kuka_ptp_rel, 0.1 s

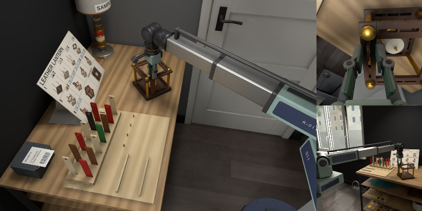R joints 30 92 199 199 0 -92 -73, 792 -428 160, 0 0 -100, 68 -73 -1, 22. Torso joints 626. Base. Camera 604 458 917, 12 -66 -74, -98 -19 1

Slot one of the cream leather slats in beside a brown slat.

PTP_REL {A1 -0.97, A2 0.75, A3 1.8, A4 1.8, A5 0.01, A6 -0.78, A7 3.47}
